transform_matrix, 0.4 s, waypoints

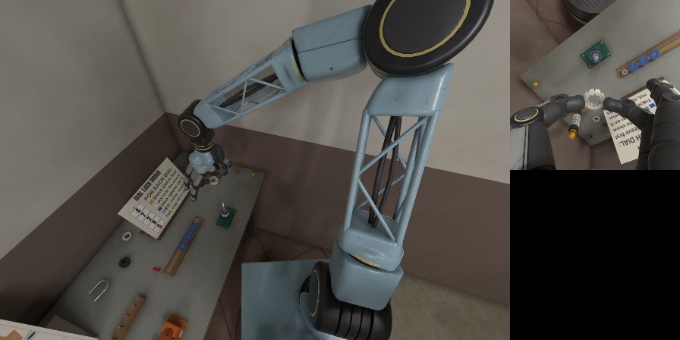R 471 343 231, 1 2 -100, -55 84 1, 27, tips 0 -28 158, 30 94 176, 0 23 160, -30 95 176. Base. Camera 17 199 819, 64 -3 -76, -4 -100 0
matrix: -0.836 -0.549 0.006 0.471 -0.549 0.836 0.017 0.343 -0.014 0.011 -1.000 0.231; gripper: 0.027; thumb: 0.000 -0.028 0.158; index: 0.030 0.094 0.176; middle: 0.000 0.023 0.160; ring: -0.030 0.095 0.176
base: 0.000 0.000 0.000

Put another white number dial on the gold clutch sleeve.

matrix: -0.805 -0.594 -0.010 0.431 -0.594 0.804 0.014 0.318 0.000 0.018 -1.000 0.170; gripper: 0.013; thumb: 0.000 -0.023 0.156; index: 0.030 0.095 0.176; middle: 0.000 0.015 0.157
